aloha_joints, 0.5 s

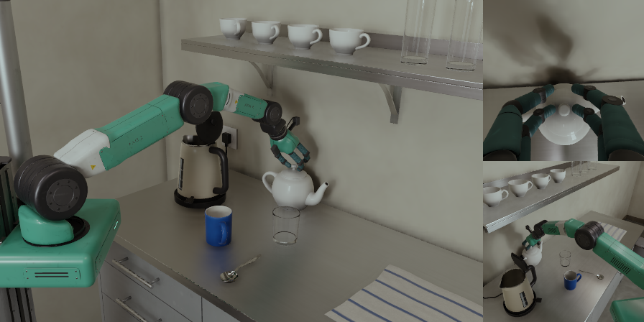R joints -43 66 46 -1 30 90, 657 561 155, 45 42 -79, 68 -73 0, 26, tips 18 -21 147, 18 20 147, -18 22 147, -18 -21 147. Torso joints 931. Camera 440 -973 736, 2 94 -35, 100 -2 1
[-0.755, 1.159, 0.796, -0.009, 0.522, 1.579, 0.20, 0.018, -0.021, 0.147, 0.018, 0.020, 0.147, -0.018, 0.022, 0.147, -0.018, -0.021, 0.147, 0.931]

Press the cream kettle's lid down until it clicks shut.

[-0.763, 1.049, 0.950, 0.014, 0.484, 1.555, 0.12, 0.018, -0.016, 0.147, 0.018, 0.015, 0.147, -0.018, 0.017, 0.146, -0.018, -0.017, 0.147, 0.931]
